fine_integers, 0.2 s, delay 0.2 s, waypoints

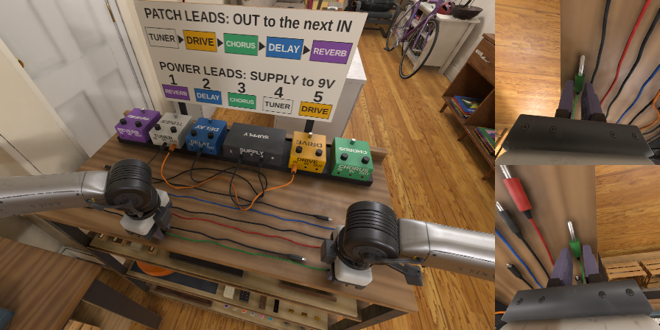R 432 -131 25, 0 0 -100, -100 -1 0, 20. L 427 287 25, 0 0 -100, 100 -7 0, 17. Base. Camera 237 19 517, 66 16 -73, 23 -97 0
43243,-13081,2505,22344,-22049,43,2039,42726,28675,2536,-22946,-21434,-54,1659,0,0,0

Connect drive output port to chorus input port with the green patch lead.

43232,-13081,1400,22381,-22071,-85,2040,42767,28654,1444,-23064,-21338,-64,1659,6,-1,-4
